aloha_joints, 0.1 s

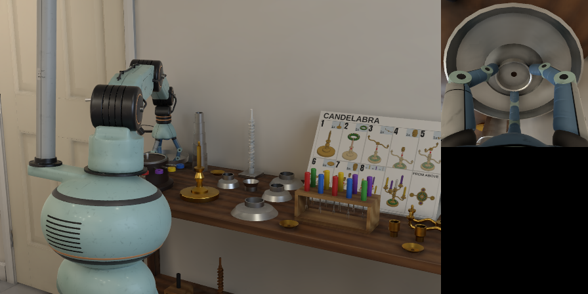R joints -27 73 38 -3 64 30, 610 317 22, 0 0 -100, 100 -4 0, 60, tips 0 -39 146, 32 18 146, -32 19 146. Torso joints 304. Base. Camera -1218 -1047 626, 83 50 -24, 52 -85 0
[-0.466, 1.276, 0.657, -0.048, 1.123, 0.528, 0.42, 0.000, -0.039, 0.146, 0.032, 0.018, 0.146, -0.032, 0.019, 0.146, 0.304, 0.000, 0.000, 0.000]

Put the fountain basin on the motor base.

[-0.466, 1.264, 0.669, -0.048, 1.123, 0.524, 0.31, 0.000, -0.024, 0.142, 0.015, 0.008, 0.140, -0.015, 0.009, 0.140, 0.304, 0.000, 0.000, 0.000]
